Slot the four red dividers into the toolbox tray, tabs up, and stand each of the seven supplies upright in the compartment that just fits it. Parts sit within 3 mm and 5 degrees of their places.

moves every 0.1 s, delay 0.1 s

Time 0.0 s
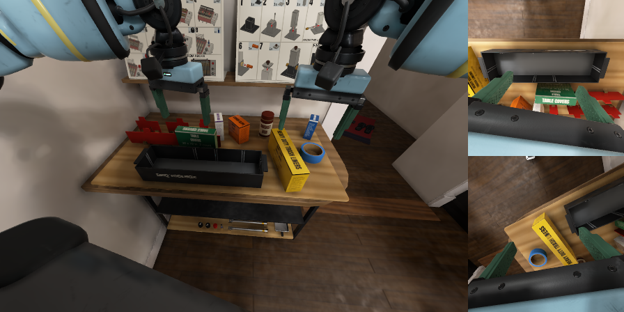C544 R543554325500600500404500529110e592510267 L468554338500600500404500528110e401513302

hold
B504500502
B514499508
B527498515
B540497522
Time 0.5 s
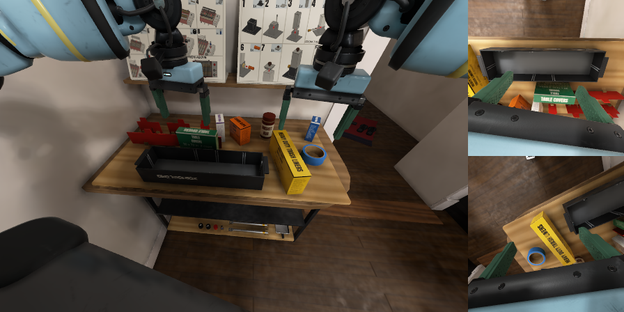C543 R543553325500600500404500529110e592511266 L468554339500600500404500528110e402513303

B550497527
B557497531
B561497533
B561497534
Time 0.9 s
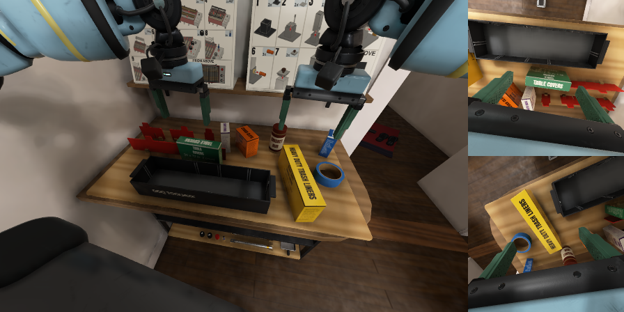C544 R543554325500600500404500529110e592510263 L468554338500600500404500528110e401513300

B559497533
B553497529
B543497524
B532498518
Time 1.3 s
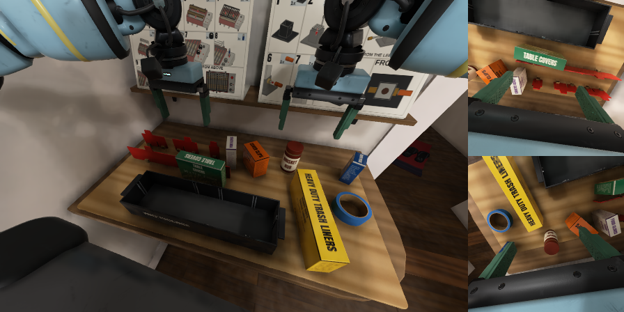C544 R543554325500600500404500529110e591510263 L468554338500600500404500528110e401513300

B519499511
hold
hold
hold
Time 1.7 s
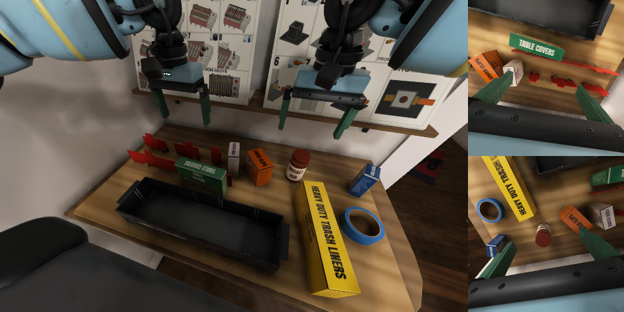C544 R543554325500600500404500529110e592510267 L468554338500600500404500528110e401513302

hold
hold
hold
hold
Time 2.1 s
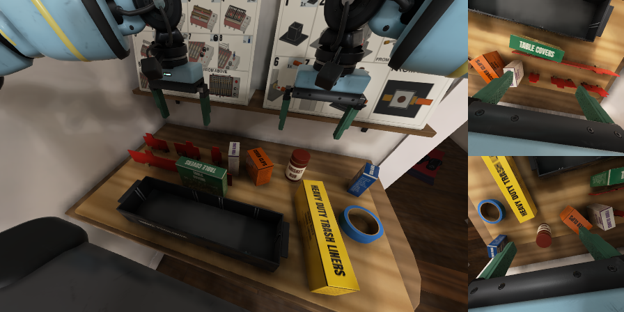C544 R543554325500600500404500529110e592510267 L468554338500600500404500528110e401513302

hold
hold
hold
R515508497 L496506502500491500460
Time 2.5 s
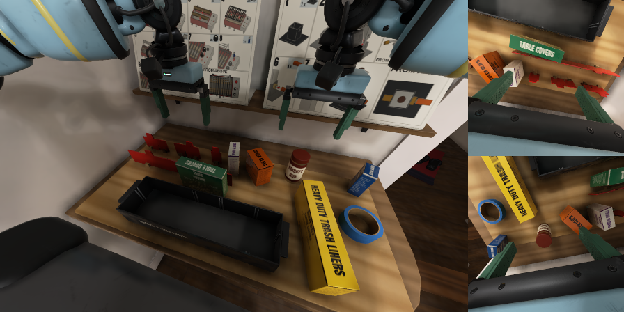C544 R543554325500600500404500529110e592510267 L468554338500600500404500528110e401513302

R532517494 L491512503500481500460
R545524492 L489517504500475500460
R549526490 L488519505500472500460
R549527490e535514478 L486520505500470500460e490505497
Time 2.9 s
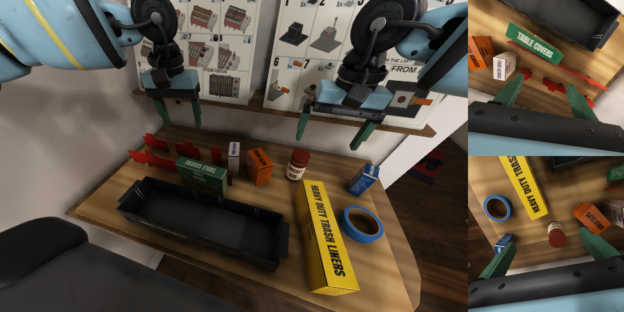C544 R557562323500600500404500529110e602514263 L465560340500600500400500500067e399515301

R545525491 L486520505500470500464e490504496
R538521492 L486520505500470500500e491506497
R529517494 L486522506499469500500e490509497
R515509497500500500500 L486521506500469500500e492506497
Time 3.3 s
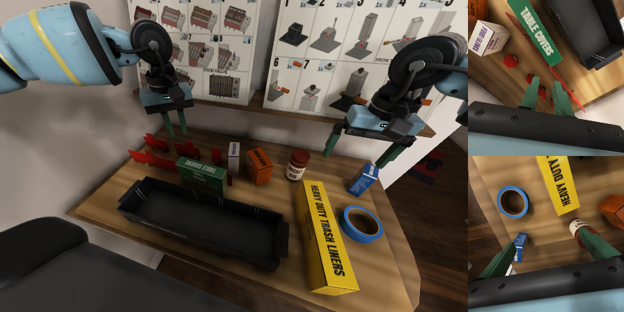C544 R575572319500600500404500529110e615520255 L459569342500600500410500456024e394518300

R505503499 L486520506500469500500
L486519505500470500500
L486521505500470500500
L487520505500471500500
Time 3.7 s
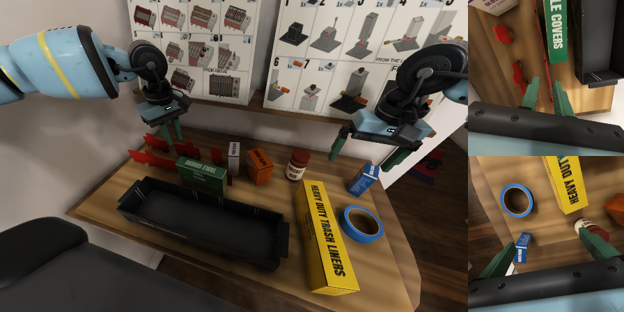C544 R578573319499600500404499528110e618522253 L452578344500600499440500420024e391521299

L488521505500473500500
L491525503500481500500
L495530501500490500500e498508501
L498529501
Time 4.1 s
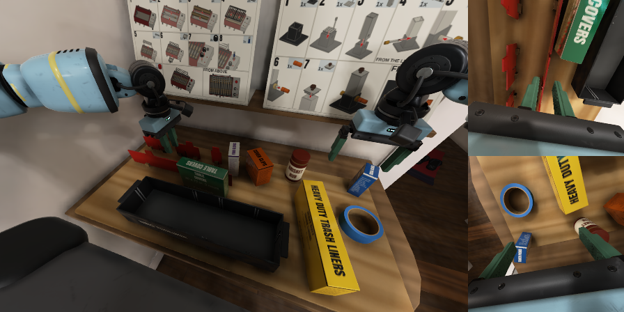C544 R578573319500600500404500529110e618522253 L448588346500600499470499405024e388525298

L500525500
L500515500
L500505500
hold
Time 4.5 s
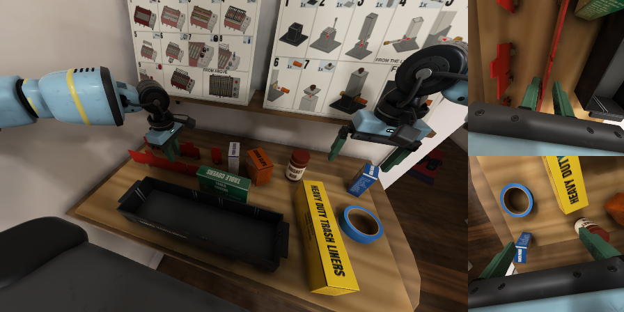C544 R578574319500600500404500529110e618522253 L448597346500600499472499404024e388528299

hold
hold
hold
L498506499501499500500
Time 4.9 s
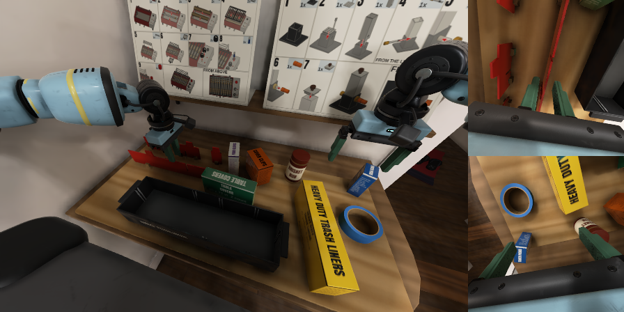C544 R578573319500600500404500529110e618522253 L448597346500600499472499404024e388529299

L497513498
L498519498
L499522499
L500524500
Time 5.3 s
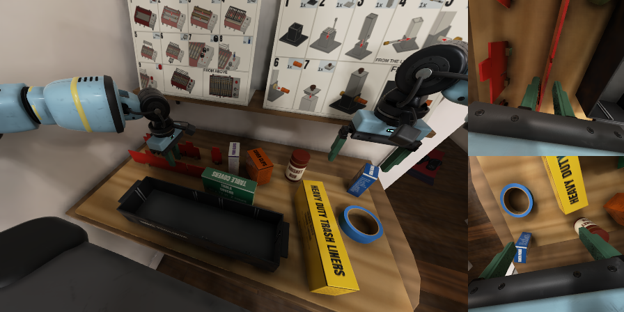C544 R578573319500600500404500529110e618522253 L447603346500600500472500404024e387531299

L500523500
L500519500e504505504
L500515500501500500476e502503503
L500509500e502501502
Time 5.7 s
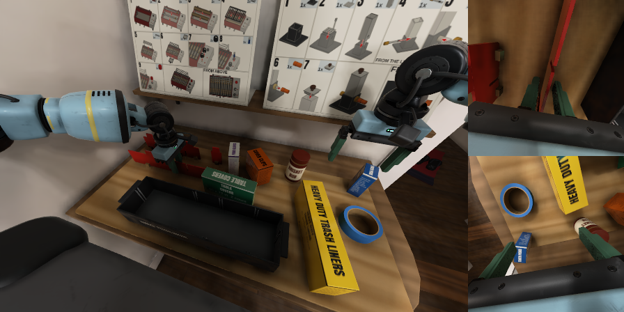C544 R578574319500600500404500529110e618522253 L447612346500600500472500404024e388534300

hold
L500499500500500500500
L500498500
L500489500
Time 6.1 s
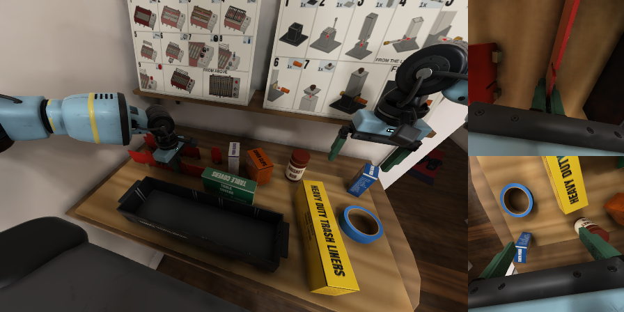C544 R578573319500600500404500529110e618522253 L447614346500600501472501404004e389534300

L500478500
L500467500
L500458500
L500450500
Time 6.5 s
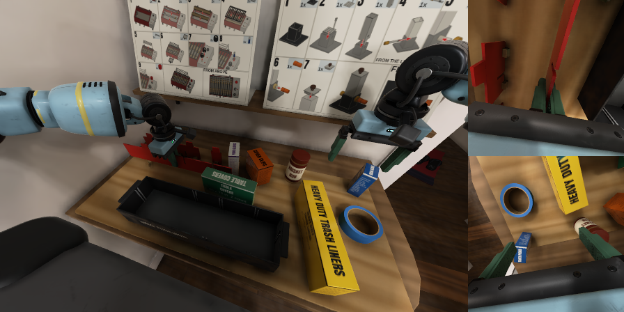C544 R578573319500600500404500529110e618522253 L447603346500600501472501404004e387531299

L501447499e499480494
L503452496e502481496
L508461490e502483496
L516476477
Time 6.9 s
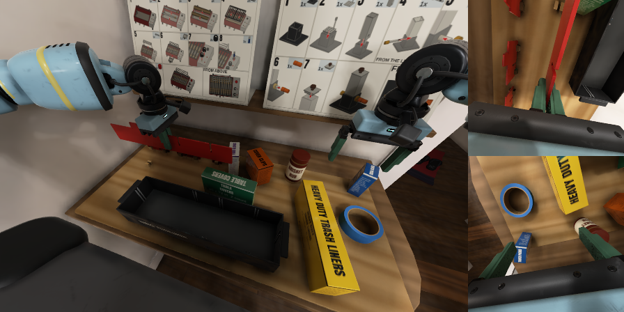C544 R578573319500600500404500529110e618522253 L448581344500600501472501404004e386524296

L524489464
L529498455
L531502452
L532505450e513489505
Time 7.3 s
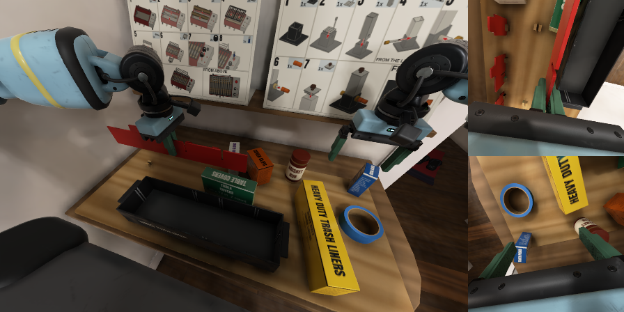C544 R578573319500600500404500529110e618522253 L459577328500600501472501404004e388520296

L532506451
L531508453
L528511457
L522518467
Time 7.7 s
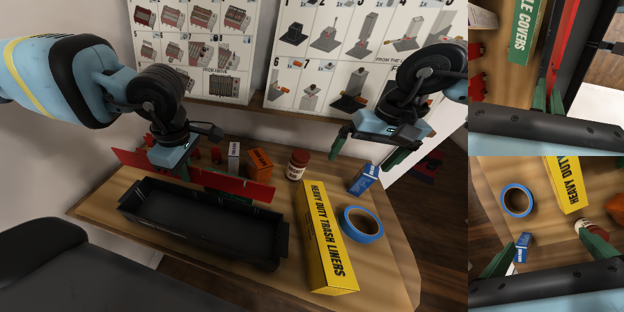C544 R578573319500600500404500529110e618522253 L472580308499600501472501404004e395515299

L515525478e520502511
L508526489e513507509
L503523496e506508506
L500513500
